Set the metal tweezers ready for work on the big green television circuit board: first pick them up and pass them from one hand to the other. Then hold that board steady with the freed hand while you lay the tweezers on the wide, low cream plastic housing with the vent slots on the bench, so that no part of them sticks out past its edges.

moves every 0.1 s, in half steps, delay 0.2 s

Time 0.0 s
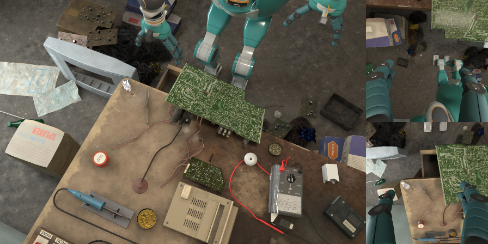C567 R474716405499600500591501458126t500425646i512574647m488574647e431669465 L588689404500600500409500542126t500575645i512426647m488426647e656648431

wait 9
R498500499t500501500i500499500m500499500 L498500499t500499500i500501500m500501500
R494500492500494500500t500509500i500491500m500491500 L488504492499502504500t500491500i500509500m500509500
R489500482498488499500t500512500i500488500m500488500 L475510483498506509500t500488500i500512500m500512500
R479498469496480499500t500511500i500489500m500489500 L454518471497510516500t500489500i500511500m500511500
R470498458493470499500t500508499i500490499m500490499 L436522458495514522500t500492500i500511500m500511500
R465498452493466499500t500507500i500489500m500489500 L426524452493516526500t500493500i500511500m500511500
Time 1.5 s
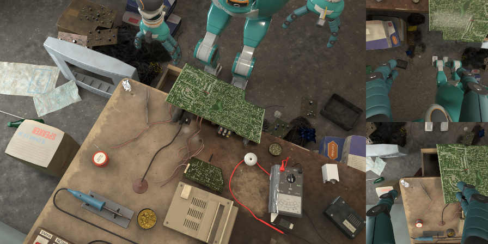C567 R472716404500600500593500463116t500433646i512566647m488566647e431670465 L585690402497600499410497544116t500568646i512434647m488434647e655647430

R464498450494466498500t500506500i500489500m500489500 L422526449494518529500t500494500i500511500m500511500
R467498450494466498500t500506500i500488500m500488500 L421528448492518530500t500494500i500511500m500511500
R467498453493468499500t500507500i500489497m500489497 L421528448492518530500t500494500i500511500m500511500
R475500465494476500500t500508499i500489492m500489492e509500489 L422528449491518529500t500493500i500511500m500511500
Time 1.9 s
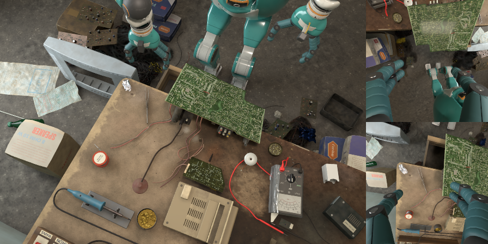C567 R465716393502600496599497486094t500442646i512553647m488553647e433672462 L569695392478598497418483554094t500558646i512447647m488447647e649646426

R484498478496484499500t500508500i500488486m500488486 L421528448491516529500t500492500i500511500m500511500
R494498489t500509498i500488487m500488487 L421528448494516529500t500491500i500512500m500512500
Rt500509494i500489491m500489491 L421530448494518529500t500491500i500512500m500512500
Rt500509490i500489496m500489496 L421530448492518530500t500491500i500512500m500512500
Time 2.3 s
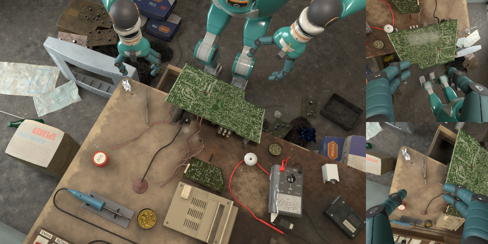C567 R460715385504600493600496505070t500451645i512538640m488538640e435673459 L551701381458590496431471566073t500550646i512459647m488459647e642646419

Rt500510487i500491499m500491499 L422528449492516530500t500491500i500512500m500512500
Rt500511489 L424528450494516529500t500489500i500506500m500506500
Rt500509493i500495500m500495500 L427526453493516526500t500488500i500505500m500505500
Rt500507498i500497500m500497500 L446520464493512520500t500487500
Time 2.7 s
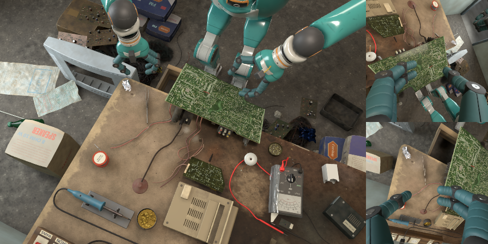C567 R459715385504600492600496506045t500463636i512525631m488525631e435673459 L533707370439579499448461576049t500540646i512473647m488473647e632650409

Rt500506500 L466512476495506515500t500497499i500504499m500504499
Rt500505500 L484504488t500491497i500508498m500508498
L494502498500502503500t500497500i500500499m500500499
Rt500504499i500498499m500498499 Li500498500m500498500
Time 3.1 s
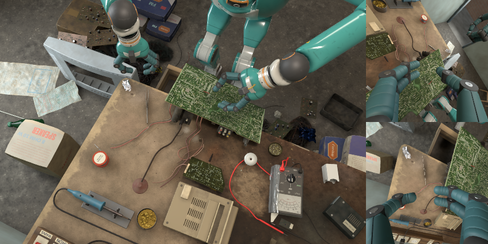C567 R459715385504600492600496506030t500473630i512520631m488520631e435673459 L521711362428569502461457581031t500527646i512478647m488478647e624657401

Rt500501500i500499500m500499500 Lt500500501i500496501m500496501
Rt500502499i500498499m500498499
R500504500t500502500i500501500m500501500e498510499 L500498500
R500508500e497526495
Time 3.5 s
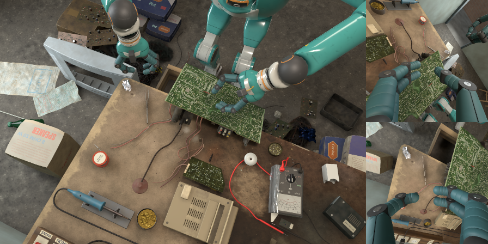C567 R459715385504600492600496506025t500477629i512519630m488519630e435673459 L520711361427568503462456582027t500524646i512479646m488479646e623658400

R500514500e497536492 L501498498e503506503
R500518500e497538492 Le503510503
R500524500e497542492 L500498500e503514503
R500528500e497548492 Le503516503
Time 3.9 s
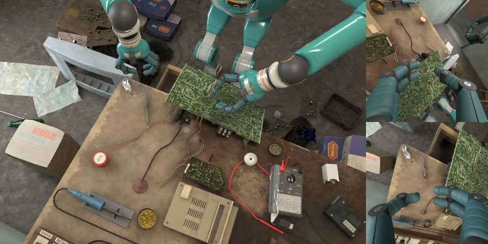C567 R459717385505600493600496506023t500479629i512520630m488520630e434678458 L520711361427568503462456582028t500523646i512478647m488478647e624659400

R498530499e496550489 Le503520503
R498534499e496552489 L500498500e503524503
R500538500e496556489 Le503526503
R500538500e496558489 Le502528501
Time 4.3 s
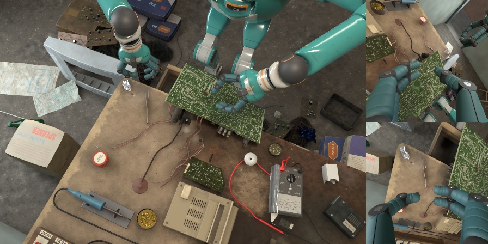C567 R459723385504600492600496505023t500479629i512520630m488520630e433688456 L520711361427568503462456582028t500523646i512478647m488478647e624662401

R500542500e496560489 Le503530500
R500544500e496558489 L498498499e503530500
R500542500e495556490 Le500528500
R500544500e496556489 Le500530500
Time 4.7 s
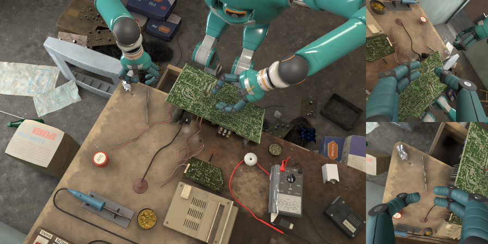C567 R459732385504600492600496505023t500479629i512520630m488520630e432702454 L520711361427569503462456582028t500523646i512478647m488478647e625669401

R500542500e496558489 Le500532500
R500540500e496556486 Le498534499
R500538500e496556486 Le498536499
R500534500e497554485 Le497536497
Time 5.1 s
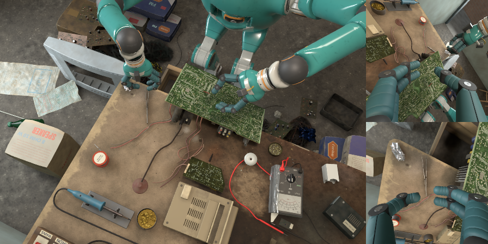C567 R459742385504600492600496506023t500479629i512520630m488520630e431714452 L520711361427569503462456582028t500523646i512478647m488478647e625675401

R500530500e497550485 Le495536496
R499526502e498544487 L497500500e495532496
R500522500e497532492 Le495524496
R502518501e497520495 Le497516497
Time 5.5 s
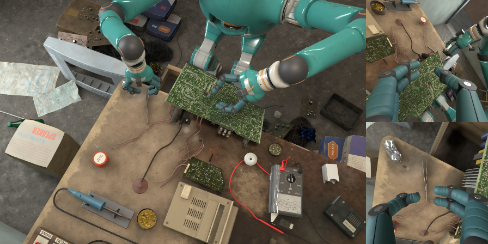C567 R459750385504600492600496505023t500479629i512520630m488520630e430727449 L520711361427569503462457582028t500523646i512478647m488478647e624683400

R500514503e497514497 L500504500e498514499
R500510500 Le498510499
R500506500
hold
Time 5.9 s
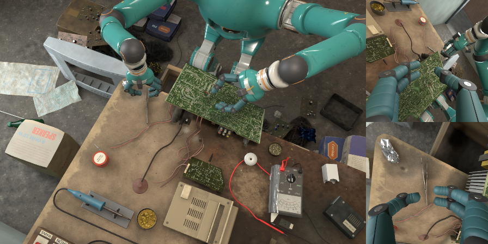C567 R459754385504600492600496505023t500479629i512520630m488520630e429732448 L520711361427569503462457582028t500523646i512478647m488478647e623688400

hold
hold
R500510500502500501500
R503520500505500504500e499496502
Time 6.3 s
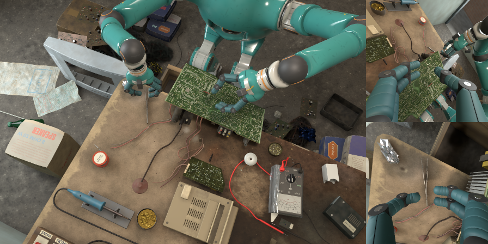C567 R459754385504600492600496505023t500479629i512520630m488520630e429733448 L520711361427569503462457582028t500523646i512478647m488478647e623688400

R503534500507500504500e497492503
R503544500509500505500e499494502
R502548501507500504500e497496503
R502542501506500502500e496496505
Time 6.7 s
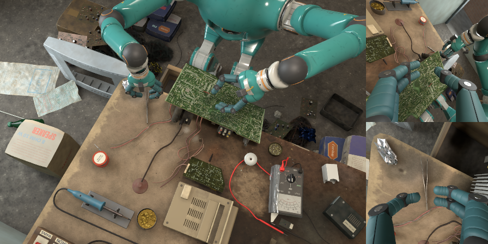C567 R460758385502600495600498505023t500479629i512520630m488520630e428732448 L520711361427569503462456582028t500523646i512478647m488478647e623688400

R500534500e496496505
R500526500e496498505
R500518500500500500500e497496503
R500512500e497494503
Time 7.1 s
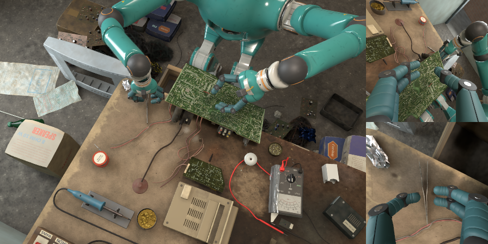C567 R460768385500600500600500505023t500479629i512520630m488520630e428731449 L520711361427569503462456582028t500523646i512478647m488478647e623688400

R500506500
hold
hold
hold
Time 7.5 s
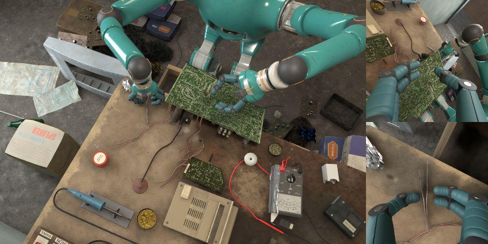C567 R460770385500600500600500505023t500479629i512520630m488520630e427730450 L520711361427569503462456582028t500523646i512478647m488478647e623689399

hold
Rt500499501
Ri500501501
hold
R498504499
hold
hold
R500506500
R500508500
Rt500499501
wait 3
R500506500t500503501i500497501m500496501e500492500
Rt500505500i500495500m500495500e499488504
hold
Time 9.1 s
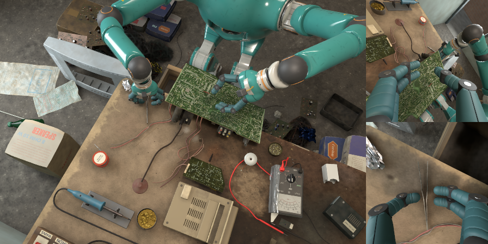C567 R460770385500600500600500505024t500479629i512520630m488520630e427731450 L520711361427569503462457582028t500523646i512478647m488478647e623689400

Rt500504500i500495500m500495500
Ri500495500m500495500
Rt500502501
Rt500503501i500496501m500495501
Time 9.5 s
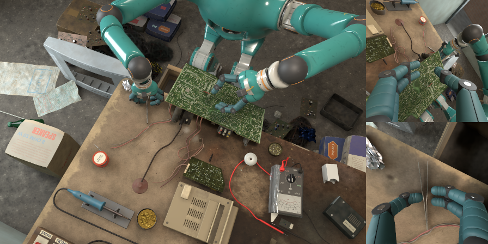C567 R460770385500600500600500505013t500484629i512515630m488514630e427729450 L520711361427569503462456582028t500523646i512478647m488478647e623688400

Ri500496501m500496501
Rt500504500i500496500m500495500
Rt500504500i500495500m500495500
Rt500499500i500495500
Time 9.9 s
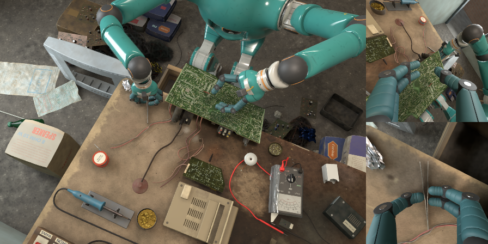C567 R460770385500600500600500505006t500487629i512510631m488509631e427729450 L520711361427569503462456582028t500523646i512478647m488478647e623688400

Rt500499500i500500501m500500501
Rt500501499i500500499m500500499
Rt500505498i500499499m500499499
Rt500506497i500498498m500497498
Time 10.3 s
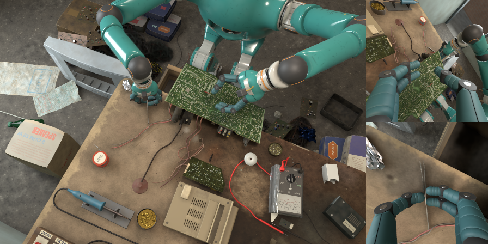C567 R460770385500600500600500505002t500487629i512507630m488506630e427729450 L520711361427569503462456582028t500523646i512478647m488478647e623688400

hold
Rt500504499i500497499m500496499
R498498499
R498490499t500503499
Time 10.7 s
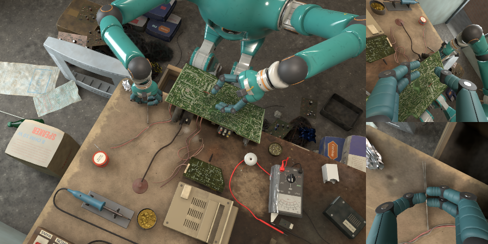C567 R460771385500600500600500505000t500491628i512507629m488506629e427729450 L520711361427569503462456582028t500523646i512478647m488478647e623688400

R500474500497498495500t500504498i500496499m500496498
R500458503491496489500m500495498
R499442504485492484500
R500434506480490480500
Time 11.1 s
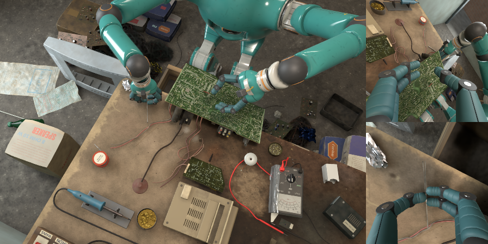C567 R460767385503600498600497506000t500491629i512506630m488505630e427728450 L520711361427569503462456582028t500523646i512478647m488478647e623688400

R500438503480488477500
R500446503478488476500
R497460503477488475500
R497470503477488475500
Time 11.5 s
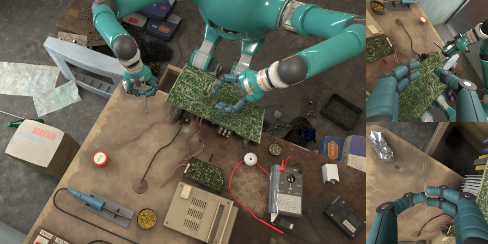C567 R460753386519597484597484516000t500491629i512506630m488505630e423726457 L520711361427569503462456582028t500523646i512478647m488478647e623688400

R497478503477488475500
R497480503478490476500
R497480503478490476500e480512541
R499480502476488476500
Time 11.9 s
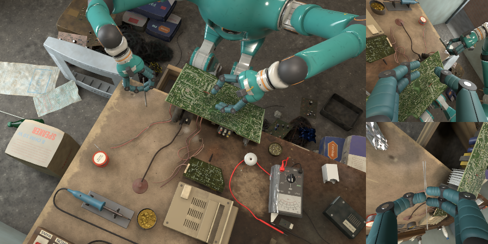C567 R460746386538588471591470528000t500491629i512506630m488505630e417728465 L520711361427569503462456582028t500523646i512478647m488478647e623688400

R499480502476488476500 L502498501
R499480502477488475500 L506498505500500503500
R497482503477488475500 L516500512499504507500
R499482502478488476500 L528502516498506509500
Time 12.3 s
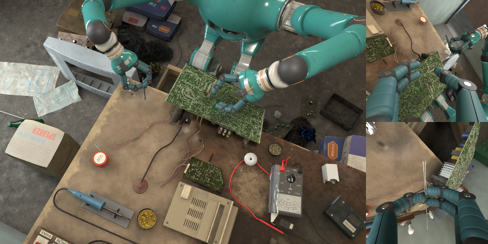C567 R461741386556573460581460542000t500491629i512506630m488505630e414732474 L520711362427568503462456582028t500523646i512478647m488478647e623689400

R499482502478488476500 L534500522498506511500
R499480502477488475500 L537498524497508513500
R499482502477488475500e497528516 L539500525497510513500
R500482500478488476500 L537500527497510513500
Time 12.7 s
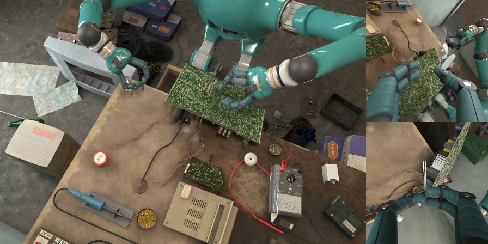C567 R461737387572553455569454556000t500491629i512506630m488505630e412738479 L527711366422563505469455584028t500523646i512478647m488478647e632692400

R500482500478488476500 L539498528497508513500
R500482500477488475500 L540500527498508514500
R498482499476490476500 L539500525498510514500
R500482500477490475500 L537500524497510513500
